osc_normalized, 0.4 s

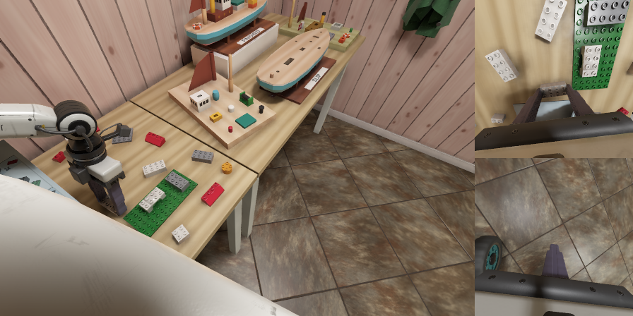R 72 -423 333, 19 -27 -94, -5 -96 26, 0. L 241 452 762, -21 1 -98, -7 -100 0, 62. Base. Head 25 52. Camera 138 32 1305, 56 26 -79, 42 -91 0

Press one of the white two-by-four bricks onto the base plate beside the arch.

[0.000, 0.000, 0.000, 0.000, 0.000, 0.000, 1.00, 0.001, -0.002, 0.086, 0.000, 0.000, 0.000, 0.18, 0.000, 0.000, 0.000, 0.000, 0.000]
